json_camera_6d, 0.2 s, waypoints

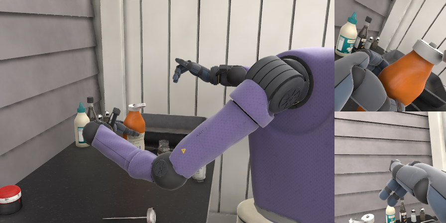R 33 -113 1097, -86 49 -15, -50 -73 47, 0, tips 44 84 67, 26 41 107, 7 41 107. L -128 65 1135, 77 23 59, 55 23 -80, 42, tips 13 -7 105, 26 -65 107, 7 -65 107. Camera 488, 1 -97 -26
{"right": {"position": [0.033, -0.113, 1.097], "rotation": [-0.124, -0.477, -0.870, -0.496, -0.730, 0.471], "gripper": 0.000, "thumb": [0.044, 0.084, 0.067], "index": [0.026, 0.041, 0.107], "middle": [0.007, 0.041, 0.107]}, "left": {"position": [-0.128, 0.065, 1.135], "rotation": [0.317, -0.947, -0.048, 0.552, 0.225, -0.803], "gripper": 0.042, "thumb": [0.013, -0.007, 0.105], "index": [0.026, -0.065, 0.107], "middle": [0.007, -0.065, 0.107]}}

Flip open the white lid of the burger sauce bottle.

{"right": {"position": [0.033, -0.112, 1.097], "rotation": [-0.124, -0.478, -0.870, -0.496, -0.729, 0.471], "gripper": 0.000, "thumb": [0.044, 0.084, 0.067], "index": [0.026, 0.040, 0.107], "middle": [0.007, 0.041, 0.107]}, "left": {"position": [-0.146, 0.068, 1.128], "rotation": [0.278, -0.960, -0.001, 0.682, 0.199, -0.704], "gripper": 0.028, "thumb": [0.021, -0.048, 0.094], "index": [0.026, -0.040, 0.097], "middle": [0.007, -0.049, 0.102]}}
